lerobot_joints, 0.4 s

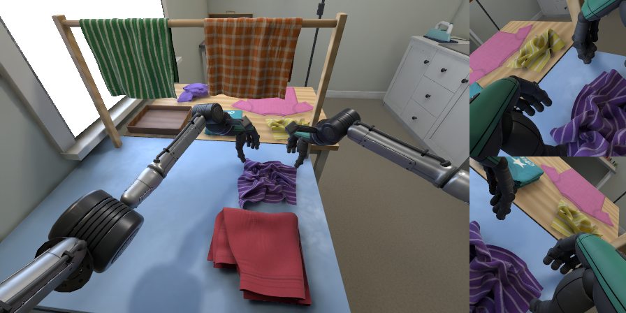R joints 77 34 -73 73 56 -51 34, 681 -124 849, 4 12 -99, 98 19 6, 52, tips 15 13 124, 21 80 125, 4 80 125, -13 81 122, -27 82 109. L joints 64 6 -33 53 47 -61 -7, 692 20 850, -4 -22 -97, -87 49 -8, 58, tips 15 -10 125, 21 -83 126, 4 -83 125, -13 -84 122, -28 -86 109. Torso joints 223. Base. Head 6 32. Camera 156 9 1282, 76 9 -64, 10 -100 -2
{"right_j1.pos": 76.7, "right_j2.pos": 33.5, "right_j3.pos": -73.0, "right_j4.pos": 73.4, "right_j5.pos": 56.0, "right_j6.pos": -50.5, "right_j7.pos": 34.0, "right_grip.pos": 54, "right_thumb_x.pos": 15.1, "right_thumb_y.pos": 13.4, "right_thumb_z.pos": 124.4, "right_index_x.pos": 20.8, "right_index_y.pos": 79.9, "right_index_z.pos": 125.2, "right_middle_x.pos": 3.8, "right_middle_y.pos": 80.0, "right_middle_z.pos": 125.1, "right_ring_x.pos": -12.7, "right_ring_y.pos": 80.6, "right_ring_z.pos": 121.7, "right_little_x.pos": -27.2, "right_little_y.pos": 82.3, "right_little_z.pos": 109.1, "left_j1.pos": 63.7, "left_j2.pos": 6.0, "left_j3.pos": -32.5, "left_j4.pos": 53.1, "left_j5.pos": 47.3, "left_j6.pos": -60.8, "left_j7.pos": -7.1, "left_grip.pos": 60, "left_thumb_x.pos": 15.3, "left_thumb_y.pos": -10.2, "left_thumb_z.pos": 124.7, "left_index_x.pos": 21.3, "left_index_y.pos": -83.5, "left_index_z.pos": 125.6, "left_middle_x.pos": 4.0, "left_middle_y.pos": -83.1, "left_middle_z.pos": 125.4, "left_ring_x.pos": -12.5, "left_ring_y.pos": -83.6, "left_ring_z.pos": 121.8, "left_little_x.pos": -27.9, "left_little_y.pos": -86.1, "left_little_z.pos": 109.3, "t1.pos": 222.6, "forward.pos": 0.0, "left.pos": 0.0, "turn_left.pos": 0.0, "pan.pos": 5.7, "tilt.pos": 31.5}

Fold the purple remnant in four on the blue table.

{"right_j1.pos": 76.7, "right_j2.pos": 32.7, "right_j3.pos": -73.0, "right_j4.pos": 71.8, "right_j5.pos": 56.6, "right_j6.pos": -50.3, "right_j7.pos": 33.0, "right_grip.pos": 54, "right_thumb_x.pos": 15.2, "right_thumb_y.pos": 13.2, "right_thumb_z.pos": 124.4, "right_index_x.pos": 20.7, "right_index_y.pos": 80.1, "right_index_z.pos": 125.2, "right_middle_x.pos": 3.8, "right_middle_y.pos": 80.0, "right_middle_z.pos": 125.0, "right_ring_x.pos": -12.7, "right_ring_y.pos": 80.4, "right_ring_z.pos": 121.7, "right_little_x.pos": -27.2, "right_little_y.pos": 82.5, "right_little_z.pos": 109.1, "left_j1.pos": 64.4, "left_j2.pos": 5.2, "left_j3.pos": -32.5, "left_j4.pos": 50.9, "left_j5.pos": 47.7, "left_j6.pos": -60.1, "left_j7.pos": -8.4, "left_grip.pos": 61, "left_thumb_x.pos": 15.5, "left_thumb_y.pos": -9.9, "left_thumb_z.pos": 124.7, "left_index_x.pos": 21.3, "left_index_y.pos": -83.6, "left_index_z.pos": 125.6, "left_middle_x.pos": 4.0, "left_middle_y.pos": -83.3, "left_middle_z.pos": 125.5, "left_ring_x.pos": -12.5, "left_ring_y.pos": -83.8, "left_ring_z.pos": 121.8, "left_little_x.pos": -27.9, "left_little_y.pos": -86.1, "left_little_z.pos": 109.3, "t1.pos": 222.6, "forward.pos": 0.0, "left.pos": 0.1, "turn_left.pos": 0.0, "pan.pos": 5.6, "tilt.pos": 31.5}
